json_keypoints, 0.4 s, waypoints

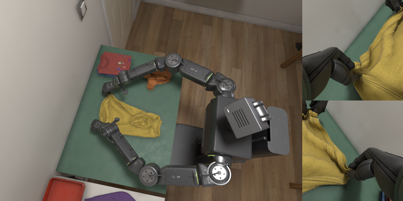R 722 -144 33, 16 8 -98, 89 43 18, 0, tips 13 33 105, 18 44 106, 4 42 105, -11 38 103, -23 40 92. L 714 67 31, 11 -3 -99, -96 27 -12, 2, tips 12 -25 104, 18 -40 105, 4 -40 105, -10 -38 103, -23 -40 92. Base. Camera 423 269 1155, 1 -36 -93, -98 -20 7
{"right": {"points": [702.3, -153.6, 150.9, 713.0, -148.5, 31.1, 730.7, -140.0, 34.7], "thumb": [12.6, 32.8, 105.1], "index": [18.3, 43.5, 105.9], "middle": [3.9, 42.3, 105.4], "ring": [-10.9, 38.3, 102.6], "little": [-23.2, 39.5, 91.7]}, "left": {"points": [700.3, 70.8, 150.6, 703.2, 70.4, 30.1, 724.2, 64.5, 32.7], "thumb": [12.0, -25.4, 103.8], "index": [17.7, -40.3, 104.9], "middle": [3.5, -39.5, 104.9], "ring": [-10.3, -38.1, 102.6], "little": [-23.4, -40.0, 91.9]}, "base": [0.0, 0.0, 0.000]}

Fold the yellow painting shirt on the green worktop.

{"right": {"points": [705.5, -159.3, 148.4, 719.0, -152.6, 28.9, 736.6, -144.1, 33.1], "thumb": [14.7, 53.4, 96.6], "index": [16.3, 29.5, 100.6], "middle": [4.1, 38.1, 102.7], "ring": [-10.9, 38.2, 102.6], "little": [-23.1, 39.5, 91.7]}, "left": {"points": [701.0, 76.7, 149.6, 707.6, 74.4, 29.4, 726.5, 68.5, 32.2], "thumb": [14.5, -42.6, 98.3], "index": [16.2, -29.6, 100.0], "middle": [3.9, -35.2, 102.6], "ring": [-10.3, -37.8, 102.5], "little": [-23.4, -40.2, 91.9]}, "base": [0.2, 0.0, 0.000]}
